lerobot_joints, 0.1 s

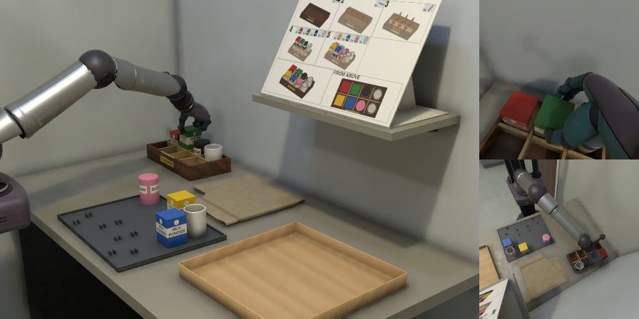R joints 1 65 31 50 -20 27 29, 800 235 105, 2 47 -88, 100 -5 0, 49, tips 15 15 125, 24 79 125, 6 79 125, -10 42 56, -22 42 51. Torso joints 629. Base. Camera -342 -1607 717, 56 77 -32, 81 -59 -2
{"j1.pos": 0.7, "j2.pos": 64.6, "j3.pos": 30.6, "j4.pos": 50.0, "j5.pos": -19.5, "j6.pos": 26.6, "j7.pos": 29.2, "grip.pos": 51, "thumb_x.pos": 15.1, "thumb_y.pos": 15.1, "thumb_z.pos": 124.7, "index_x.pos": 23.8, "index_y.pos": 78.9, "index_z.pos": 125.1, "middle_x.pos": 6.2, "middle_y.pos": 79.2, "middle_z.pos": 125.3, "ring_x.pos": -10.0, "ring_y.pos": 42.4, "ring_z.pos": 55.8, "little_x.pos": -21.8, "little_y.pos": 41.8, "little_z.pos": 50.8, "t1.pos": 629.0, "forward.pos": 0.0, "left.pos": 0.0, "turn_left.pos": 0.0}

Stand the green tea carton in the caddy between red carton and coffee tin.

{"j1.pos": 0.7, "j2.pos": 66.6, "j3.pos": 30.3, "j4.pos": 50.5, "j5.pos": -20.1, "j6.pos": 24.2, "j7.pos": 29.1, "grip.pos": 36, "thumb_x.pos": 16.0, "thumb_y.pos": 26.1, "thumb_z.pos": 123.6, "index_x.pos": 23.5, "index_y.pos": 73.6, "index_z.pos": 124.5, "middle_x.pos": 6.5, "middle_y.pos": 73.8, "middle_z.pos": 124.3, "ring_x.pos": -10.5, "ring_y.pos": 41.9, "ring_z.pos": 56.4, "little_x.pos": -21.1, "little_y.pos": 41.0, "little_z.pos": 51.4, "t1.pos": 629.9, "forward.pos": -0.1, "left.pos": -0.2, "turn_left.pos": 0.0}
